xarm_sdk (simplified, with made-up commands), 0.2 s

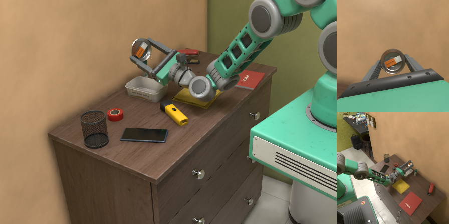R 756 -2 877, 96 10 27, -4 -89 46, 77. Camera -249 813 1396, 64 -58 -51, -69 -72 -4
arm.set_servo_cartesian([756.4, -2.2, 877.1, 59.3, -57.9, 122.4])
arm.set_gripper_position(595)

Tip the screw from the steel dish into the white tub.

arm.set_servo_cartesian([753.5, -1.5, 882.4, 58.0, -52.6, 122.0])
arm.set_gripper_position(518)
